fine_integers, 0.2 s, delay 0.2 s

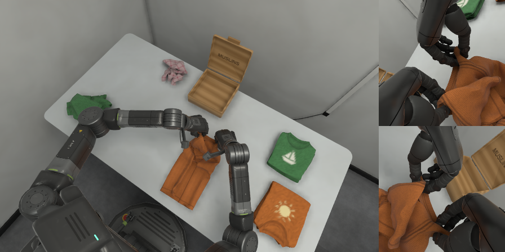R 598 -102 100, 0 0 -100, 72 70 0, 1, tips 17 42 123, 23 58 126, 4 58 126, -13 53 122, -28 54 109. L 590 1 98, -1 0 -100, -77 64 1, 0, tips 16 -44 122, 21 -59 125, 4 -56 125, -12 -52 122, -27 -55 109. Base. Camera 248 -186 1072, 33 23 -91, 55 -83 -1
59808,-10172,9967,12246,28907,-21,88,1681,4232,12281,2286,5838,12554,384,5800,12571,-1311,5289,12207,-2756,5360,10936,59022,131,9751,13321,-28409,-64,0,1650,-4421,12190,2101,-5910,12546,428,-5605,12452,-1238,-5225,12164,-2724,-5458,10947,0,0,0

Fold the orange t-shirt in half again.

55409,-10384,10962,12246,28865,-1,0,1875,6923,10883,2002,4148,11814,459,4889,12136,-1294,5271,12166,-2748,5356,10937,54689,-30,10844,13357,-28429,-30,0,1928,-6767,10971,1988,-4078,11806,447,-4933,12140,-1238,-5218,12164,-2717,-5454,10948,-2,6,-1
